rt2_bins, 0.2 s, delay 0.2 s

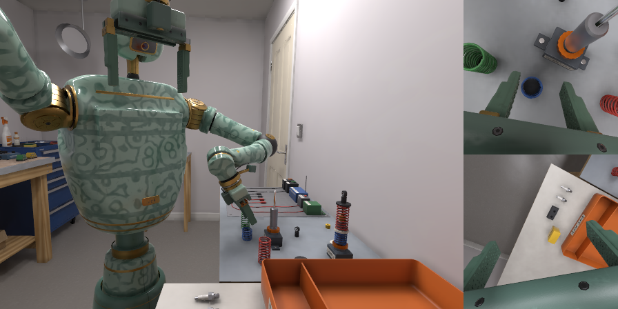R 450 -169 1304, 0 0 -100, 11 99 0, 110. L 367 222 938, 26 40 -88, 86 -52 1, 51. Base. Camera 856 -404 1242, -67 73 -13, 73 68 3

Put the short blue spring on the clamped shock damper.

0 128 128 128 128 128 128 0 127 128 128 128 129 126 136 128 128 128
